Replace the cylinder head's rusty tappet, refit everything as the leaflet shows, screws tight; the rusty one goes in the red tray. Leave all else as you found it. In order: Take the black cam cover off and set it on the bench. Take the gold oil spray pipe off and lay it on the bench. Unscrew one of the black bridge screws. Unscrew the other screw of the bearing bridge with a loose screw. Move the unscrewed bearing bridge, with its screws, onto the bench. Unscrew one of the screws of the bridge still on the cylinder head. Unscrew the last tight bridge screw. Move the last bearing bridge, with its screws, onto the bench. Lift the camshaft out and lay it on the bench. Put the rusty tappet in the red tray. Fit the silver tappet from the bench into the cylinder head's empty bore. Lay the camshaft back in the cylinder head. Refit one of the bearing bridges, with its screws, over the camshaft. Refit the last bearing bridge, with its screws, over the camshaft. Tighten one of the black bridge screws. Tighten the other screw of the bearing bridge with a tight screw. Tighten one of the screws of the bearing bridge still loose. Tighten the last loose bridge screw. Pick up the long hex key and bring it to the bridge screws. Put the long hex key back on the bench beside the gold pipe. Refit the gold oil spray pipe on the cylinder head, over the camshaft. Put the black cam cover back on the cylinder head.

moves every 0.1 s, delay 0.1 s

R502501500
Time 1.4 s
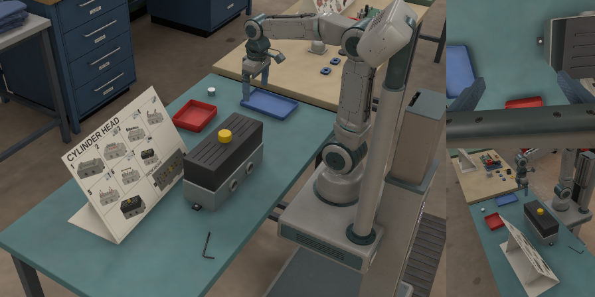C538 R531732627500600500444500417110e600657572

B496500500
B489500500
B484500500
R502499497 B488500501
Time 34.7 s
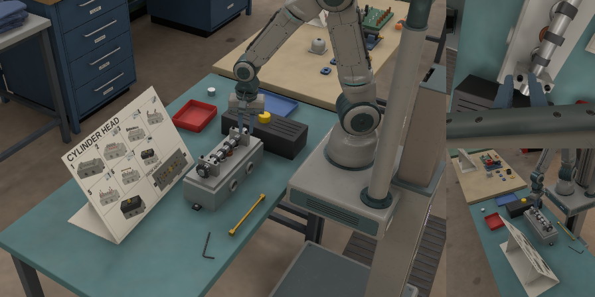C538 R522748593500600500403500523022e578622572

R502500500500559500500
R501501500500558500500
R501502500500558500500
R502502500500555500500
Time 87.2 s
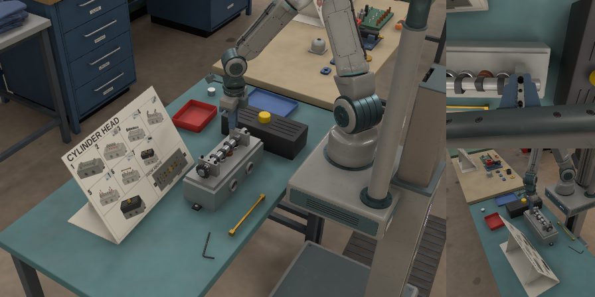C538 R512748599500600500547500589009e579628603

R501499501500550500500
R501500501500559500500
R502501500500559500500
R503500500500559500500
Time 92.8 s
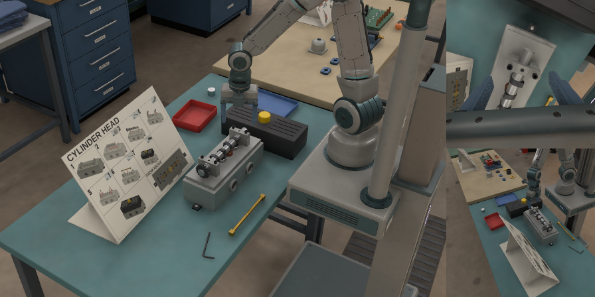C538 R517741595500600501598500480084e584622587

R503506504499528500500
R502504502500520500500
R502502500500511500500
hold
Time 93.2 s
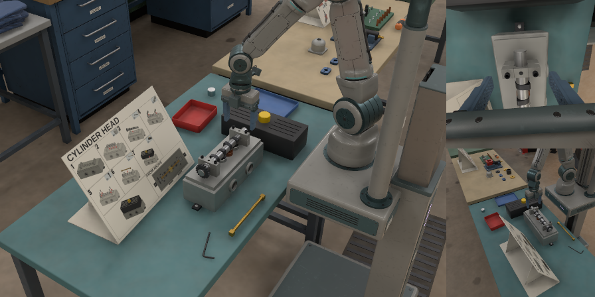C538 R517743596500600500583500445084e582622586

hold
hold
R502507501
R502514500
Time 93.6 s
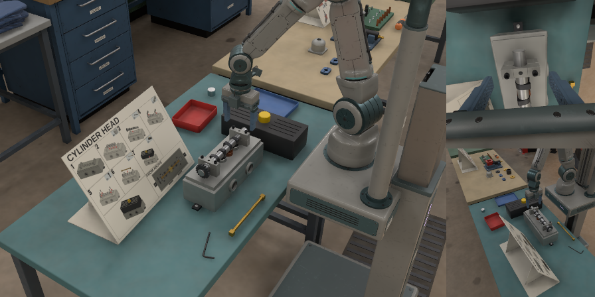C538 R517743596500600500583500444084e582622586

R501517500500499500500
R502518501
R502515501
R502510500
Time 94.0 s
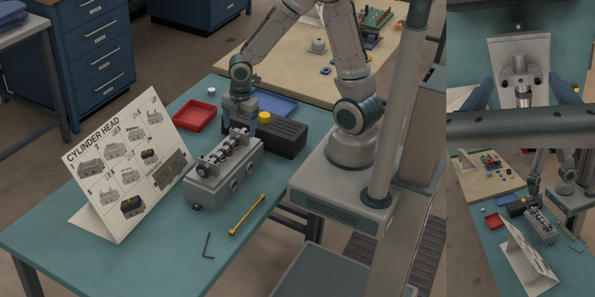C538 R517751596501600500583500444084e577624590

R502505500
hold
hold
hold
R501500500500500501460
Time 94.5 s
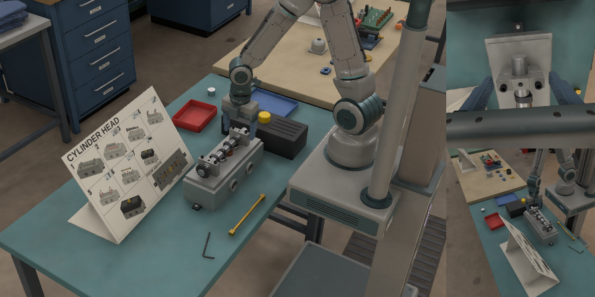C538 R517753596500600500583500445084e575625592

R501500500500500501460
R502500500500500500460
R502500501500500500490
R502500501500500500490
R502500501500500500490
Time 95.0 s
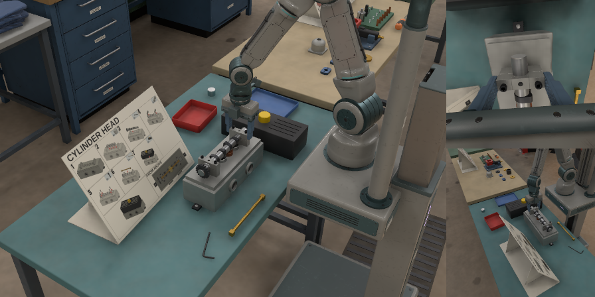C538 R517753596500600500583500445067e575625592

hold
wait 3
R502498500
R502495500
R501495500
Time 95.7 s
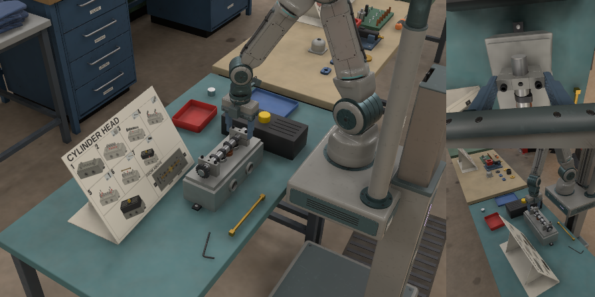C538 R517752596500600500583500445067e575625591

R501496500
hold
R502499501
hold
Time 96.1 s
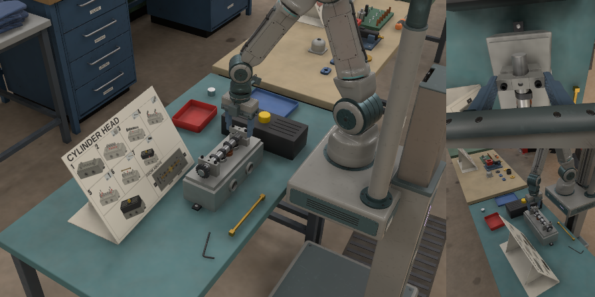C538 R517751596500600500583500444067e577624591

hold
R502489500
R501479501500499500500
R497478504500498500500
R492484508500497500500
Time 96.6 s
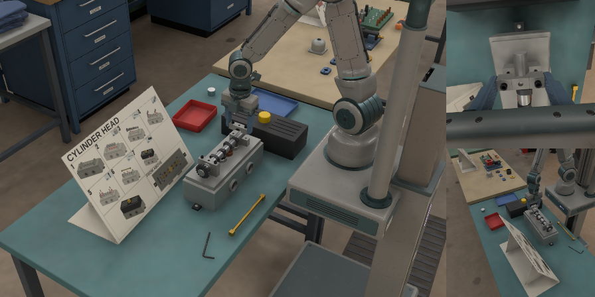C538 R517746596500600500583500445067e580623588

R484494515499496500500
R478503520499495501500
R471512525500494501500
R467519528500493500500
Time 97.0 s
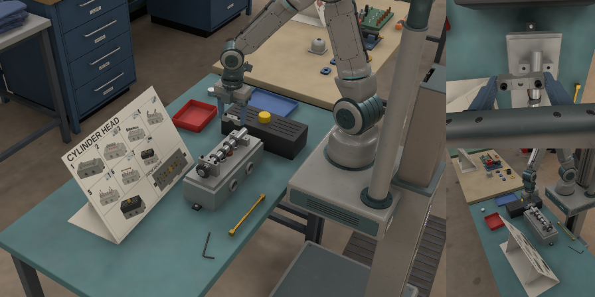C538 R510743602500600499587500450067e577625592

R464525530500493500500
R463530531501492501500
R464533529501492501500
R468535526500492501500
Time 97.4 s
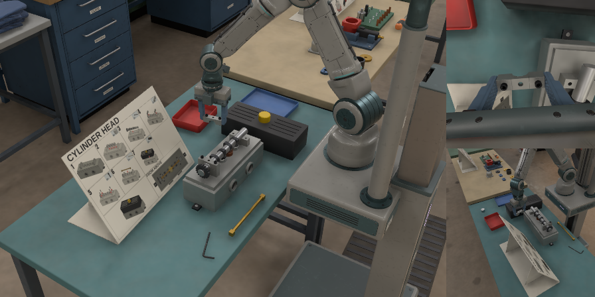C538 R494753615501600499592499460067e562636607

R474535520500493501500
R480534515501494501500
R487532507501494501500
R492530503501495501500
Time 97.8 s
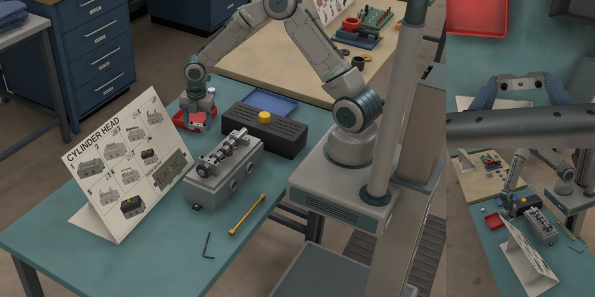C538 R482768626501600499595499470067e550650616

R497525503501497501500
R500518501500498501500
R501509499
hold
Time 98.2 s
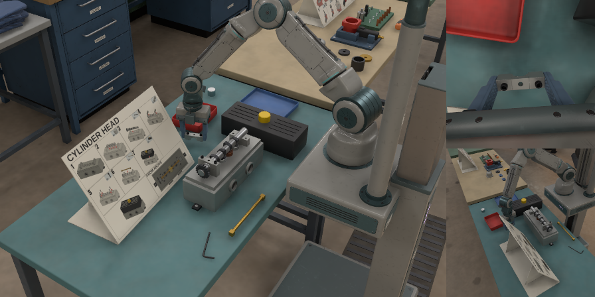C538 R479779627500600500597500476067e544658618

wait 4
R501500499
hold
hold
hold
R502505499501500500500
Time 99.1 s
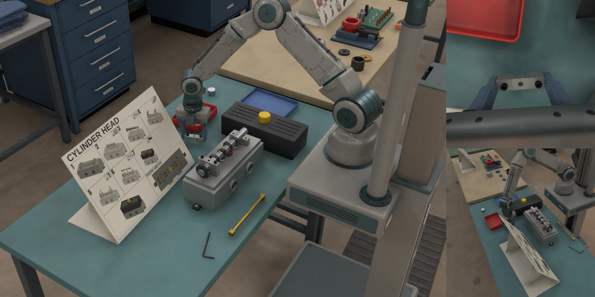C538 R479780626500600500597500476067e544658619

R502509498
R502509498501500500500
R501507500
hold
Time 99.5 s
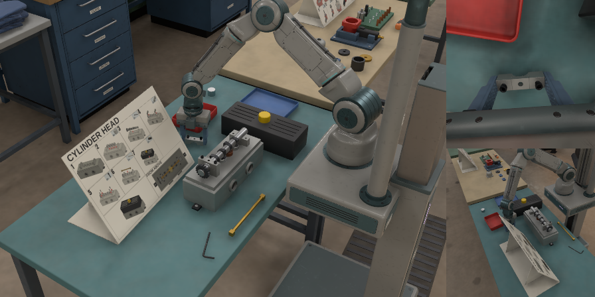C538 R479783626500600501597500476067e542659618

hold
R501501500
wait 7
R502500500500500500517
R501501500
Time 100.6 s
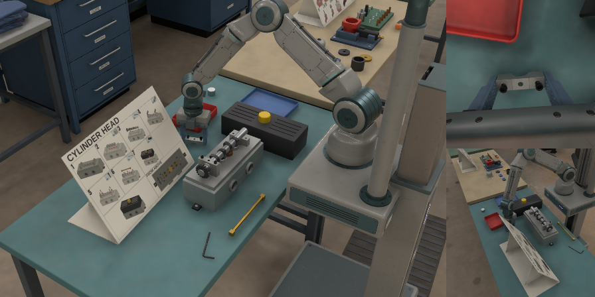C538 R479783626500600501597500476067e542660618

R501502499
hold
hold
hold
R501490500500503500500
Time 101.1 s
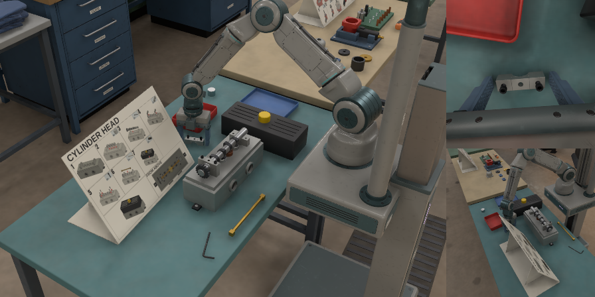C538 R479784626500600501597500476084e542660618

R501480499500509500500
R502474497500522500500
R503473494500535500500
R502470488500545501500
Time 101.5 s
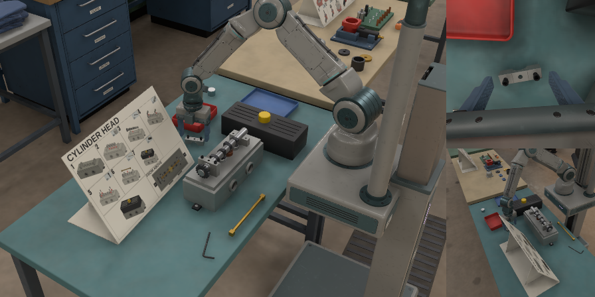C538 R479776626501600501591500460084e544655615

R503468483500551501500
R505470478500553500500
R505473474500554500460
R505476470500555500460
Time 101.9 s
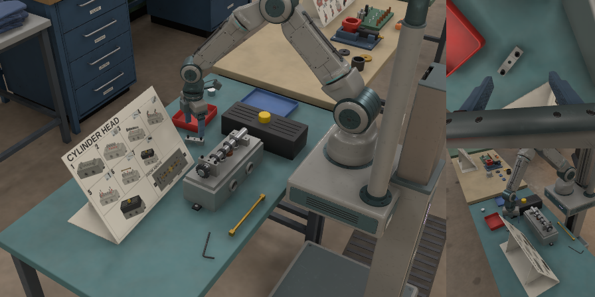C538 R480763619500600501540501408084e547644602

R505479468499555500460
R506482467499554500478
R506484466500554500500
R506485465500555500500
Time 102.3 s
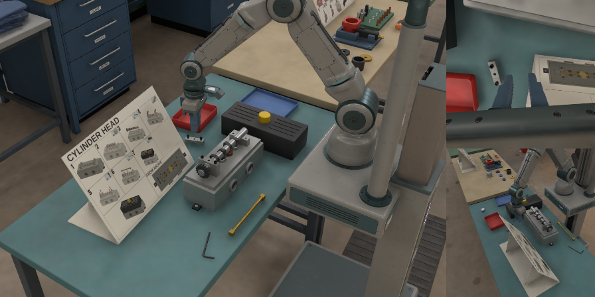C538 R482753605500600500459500409022e550637587

R506486466500555500500
R507488467499555500500
R507489467499555500500
R507490468500555500500
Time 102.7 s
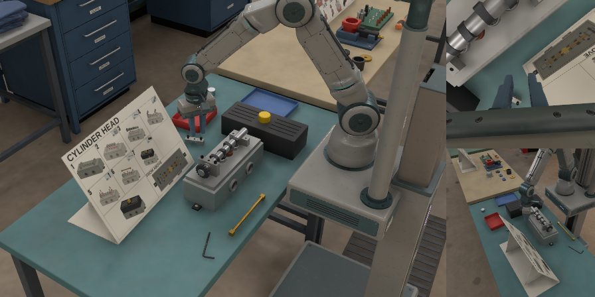C538 R484747589500600501405500469022e553632574

R506491466500554500500
R506492464500553501500
R507494464500552500500
R506498469500546500500
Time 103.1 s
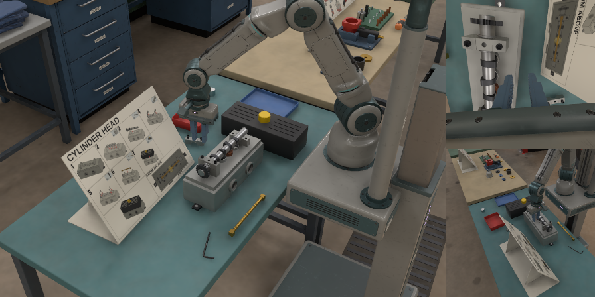C538 R485742574500600500412500548022e558630562

R505502475500538500500
R504506483500529500500
R503508491500521500500
R502507497500511500500
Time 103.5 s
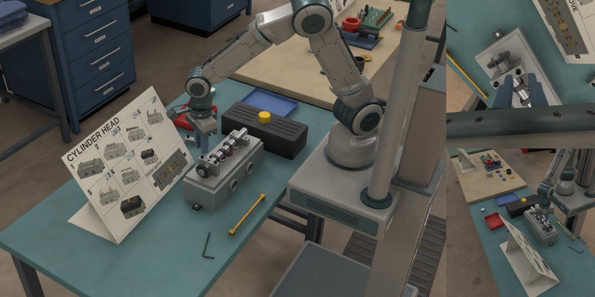C538 R487743563500600500454500589022e559630554

hold
hold
R502500501500500501500
R502500500
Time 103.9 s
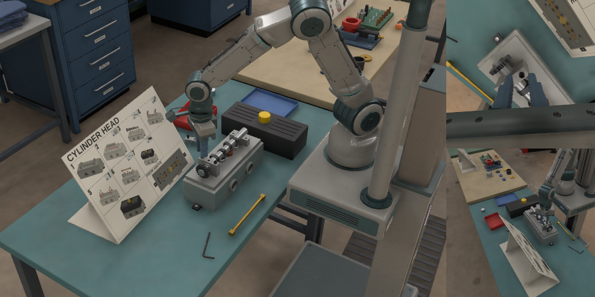C538 R487744562501600500463500593022e559631553

hold
R501500500500500500492
R501502501
R501505502
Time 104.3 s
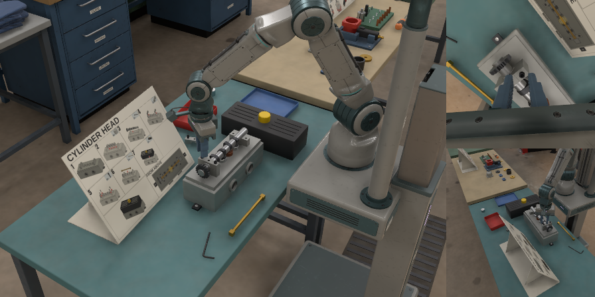C538 R487744562500600500463500593018e559631553

R501506502
R501506501
R502506500
R502506500
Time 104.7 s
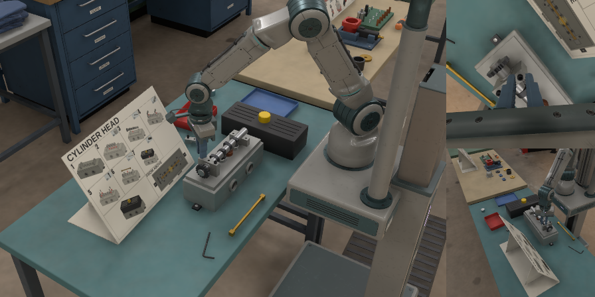C538 R487747562500600500463500593014e557632553

R502506500
R501506500
R501506500
R502500500
